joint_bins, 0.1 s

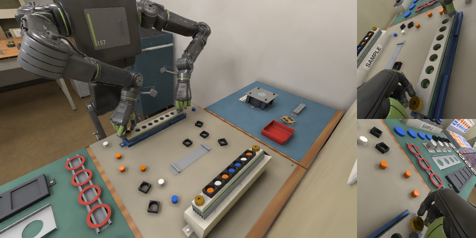R joints 86 11 -125 115 -115 96 -6, 346 -107 42, 0 -1 -100, 47 -88 0, 18, tips 17 24 106, 17 70 108, 6 44 74, -10 40 66, -22 39 60. L joints 48 66 -85 127 37 -40 31, 348 172 41, 0 -1 -100, -71 71 -1, 18, tips 17 -24 106, 17 -70 108, 6 -44 74, -10 -40 66, -21 -39 59. Torso joints 468. Base. Camera 870 -289 520, -60 52 -61, 65 76 1

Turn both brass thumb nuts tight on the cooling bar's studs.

134 131 117 140 105 118 110 48 128 128 128 128 128 128 128 128 128 128 128 128 128 128 128 113 120 138 135 100 95 171 48 128 128 128 128 128 128 128 128 128 128 128 128 128 128 128 128 128 128 128
